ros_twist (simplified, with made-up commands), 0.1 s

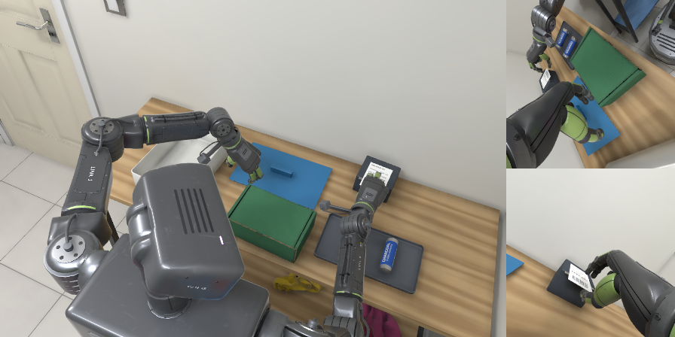R 711 -254 105, 69 -8 -72, 72 -8 69, 32, tips 15 23 124, 23 70 126, 6 70 126, -10 40 66, -22 39 60. L 575 123 153, 31 26 -91, 7 95 30, 62, tips 15 -8 124, 24 -85 125, 6 -85 125, -10 -40 66, -21 -39 59. Base. Camera -195 -221 1114, 62 24 -75, 39 -92 2

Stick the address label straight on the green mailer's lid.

right_twist: {linear: {x: 0.043, y: -0.007, z: -0.066}, angular: {x: 0.00, y: 0.00, z: 0.00}}
right_gripper: {position: 0.024}
right_thumb: {thumb_x: 0.001, thumb_y: 0.024, thumb_z: 0.000}
right_index: {index_x: 0.000, index_y: -0.032, index_z: -0.010}
right_middle: {middle_x: 0.000, middle_y: -0.032, middle_z: -0.010}
right_ring: {ring_x: 0.000, ring_y: 0.000, ring_z: 0.000}
right_little: {little_x: 0.000, little_y: 0.000, little_z: 0.000}
left_twist: {linear: {x: 0.000, y: 0.000, z: 0.000}, angular: {x: 0.00, y: 0.00, z: 0.00}}
left_gripper: {position: 0.062}
left_thumb: {thumb_x: 0.000, thumb_y: 0.000, thumb_z: 0.000}
left_index: {index_x: 0.000, index_y: 0.000, index_z: 0.000}
left_middle: {middle_x: 0.000, middle_y: 0.000, middle_z: 0.000}
left_ring: {ring_x: 0.000, ring_y: 0.000, ring_z: 0.000}
left_little: {little_x: 0.000, little_y: 0.000, little_z: 0.000}
cmd_vel: {linear: {x: 0.000, y: 0.000}, angular: {z: 0.00}}
